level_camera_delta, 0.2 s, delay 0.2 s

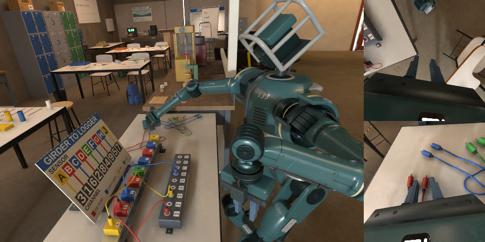R -250 657 1337, -20 63 75, 96 -1 26, 28. L 132 447 404, 6 100 7, 74 0 -67, 29. Base. Camera 672, -3 42 91, 100 6 0

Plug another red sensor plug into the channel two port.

R500503500499500500472 L499500501500500500500 B500500500
